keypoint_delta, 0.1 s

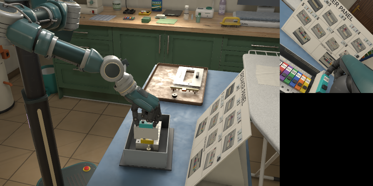R 19 533 765, 0 100 0, 99 0 -14, 26, tips 14 16 124, 15 71 125, 6 45 63, -10 43 56, -22 42 51. Base. Camera 695, 0 48 88, 100 1 0

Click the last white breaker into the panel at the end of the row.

R501504500515500498485500502t501519497i502482495m500500500r500500500l500500500 B500500500
